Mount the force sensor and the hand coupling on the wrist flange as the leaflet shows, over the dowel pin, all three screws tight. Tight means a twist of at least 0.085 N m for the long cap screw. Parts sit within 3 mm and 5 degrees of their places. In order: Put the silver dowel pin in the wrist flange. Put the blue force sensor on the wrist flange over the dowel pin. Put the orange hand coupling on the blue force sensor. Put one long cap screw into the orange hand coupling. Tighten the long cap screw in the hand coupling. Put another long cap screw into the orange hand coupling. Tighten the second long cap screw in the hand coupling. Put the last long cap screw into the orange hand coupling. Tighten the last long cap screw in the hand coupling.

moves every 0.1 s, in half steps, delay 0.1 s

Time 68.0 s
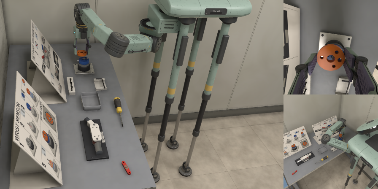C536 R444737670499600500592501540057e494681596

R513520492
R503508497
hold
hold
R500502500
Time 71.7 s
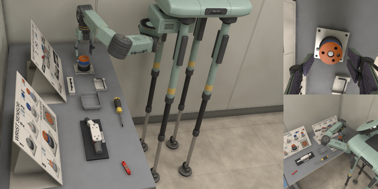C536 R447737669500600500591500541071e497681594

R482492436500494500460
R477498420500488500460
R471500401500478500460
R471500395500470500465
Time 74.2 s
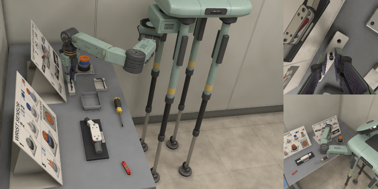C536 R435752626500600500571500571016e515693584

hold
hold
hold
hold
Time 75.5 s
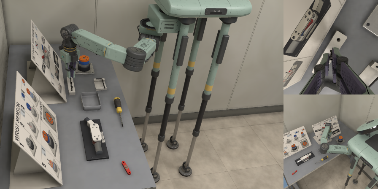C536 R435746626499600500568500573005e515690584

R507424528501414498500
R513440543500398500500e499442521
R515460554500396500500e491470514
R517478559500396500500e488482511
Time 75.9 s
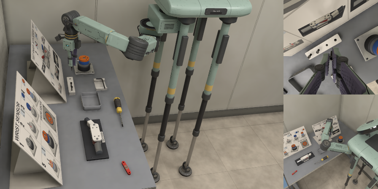C536 R436730631500600500519500598005e516677588

R517490561501396498500e482490509
R519496562503394499500e481498506
R518500564502394501500e477506505
R517500561500396500500e472506507
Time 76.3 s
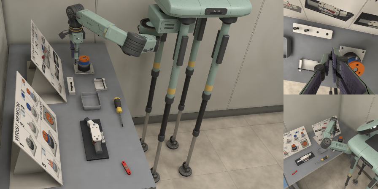C536 R440727643500600500448500586005e512675590

R517500565500396500500e469502510
R519500572500394500500e469488515
R522502576502400501500e462494518
R524504576503414499500e463488521
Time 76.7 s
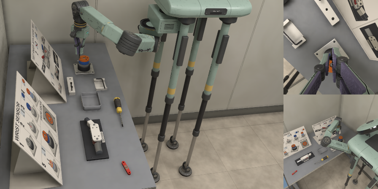C536 R443727657500600499404500529005e506674592

R520506570503436499500e470478526
R514512556501462498500e475478523
R511516536
R505512517
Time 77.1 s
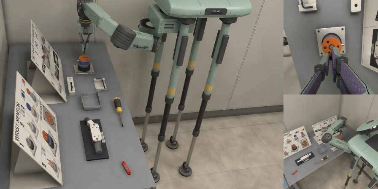C536 R448729671500600499402500482005e500671597

hold
R500500500
hold
hold
R501506498
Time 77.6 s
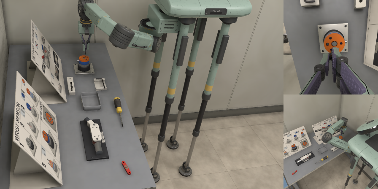C536 R448730673501600500402501481005e498671598

R503510499
R503512499
R502512501499500502500
R500512500
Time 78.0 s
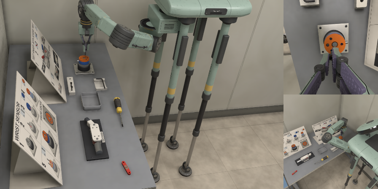C536 R449732673500600500402500481005e498671598

R500510500
R500510500
R500510500
R500510500
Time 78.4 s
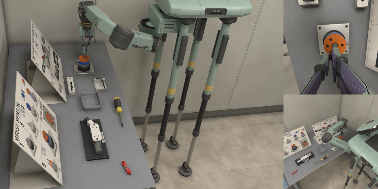C536 R449734673500600500402500481005e498672597

R500510500
R500512500
R500512500
R500510500
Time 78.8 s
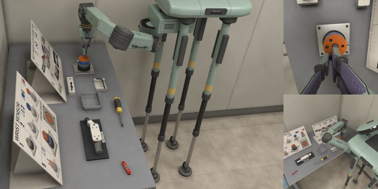C536 R449736673500600500402500481005e498672597

R500510500
R500510500
R500510500
R500510500
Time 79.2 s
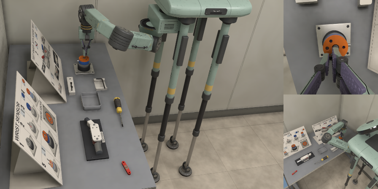C536 R449739673500600500402500481005e498673597

R500512500
R500512500
R500510500
R500500500
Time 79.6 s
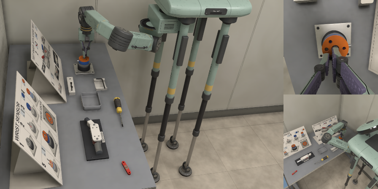C536 R448741673500600500402500481005e497674597

hold
hold
hold
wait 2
R501500498501546498500
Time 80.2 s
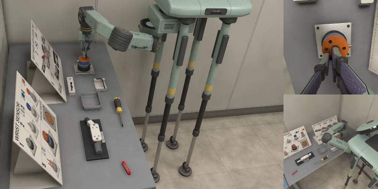C536 R448741673500600500402500481005e497674597

R501500498501594498500
R501500498500614500500
R501500498500618500500e483556488
R501500498500618500500
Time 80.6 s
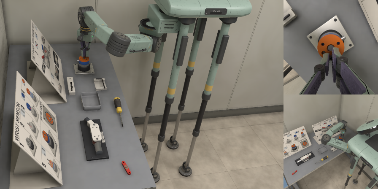C536 R448741673500600500409500542005e495680595

R501500498500618500500
R500500500500618500500
R500500500500616500500
R500500500500618500500
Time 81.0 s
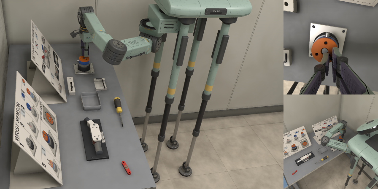C536 R448741673500600500471500596005e492690594

R500500500500616500500e496512499
R500500500501618498500
R500500500501618498500e502492501
R500500500500620500500e503498499
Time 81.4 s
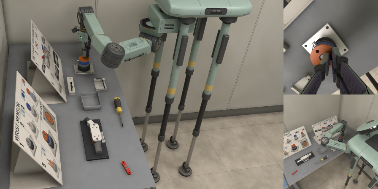C536 R448741673500600500551500586005e490694594

R499500502500616500500e503492499
R499500502500620500500e500496500
R501500503501618498500
R502500501501618498500e500500500
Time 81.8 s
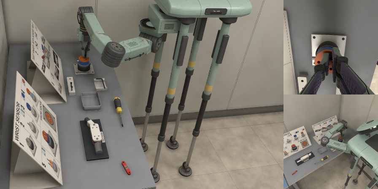C536 R448741673500600500598500520005e490693594

R502500501500620500500e500502500
R502500501500616500500e502492501
R502500501500620500500e500498500
R502500501500618500500
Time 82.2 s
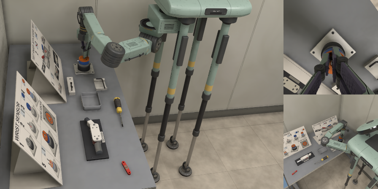C536 R448741673500600500580500441005e490694594

R502500501500618500500e500500500
R502500501500616500500
R504500501500616500500e502494501
R503500499500616500500e501494503
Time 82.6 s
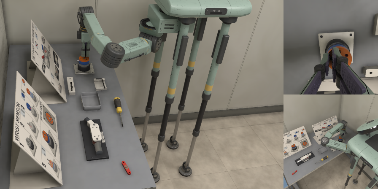C536 R448741673500600501510501400005e490694594

R503500499500618500500
R503500499500618500500
R503500499500612500500
R503500499500570500500
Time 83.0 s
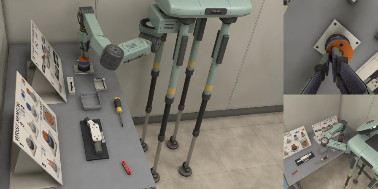C536 R448741673500600501432501427005e489697594

R502500501500528500500
hold
hold
R500488500500498500514
